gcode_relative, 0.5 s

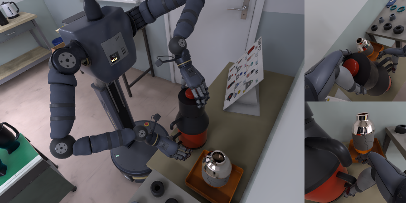R 500 -76 79, 15 65 -74, 98 -22 0, 96, tips 15 -11 123, 21 104 124, 4 105 126, -12 105 121, -28 103 103. L 493 34 306, 0 -2 -100, -91 41 -1, 96, tips 16 8 123, 21 -114 118, 3 -112 123, -13 -108 121, -29 -106 101. Camera 785 -454 860, -53 48 -70, 77 61 -17

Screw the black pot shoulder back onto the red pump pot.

T1 G91 G1 X-0.1 Y0.0 Z0.0
T2 G91 G1 X0.7 Y1.8 Z-0.2 A-0.1 B0.0 C-30.7 S90.9
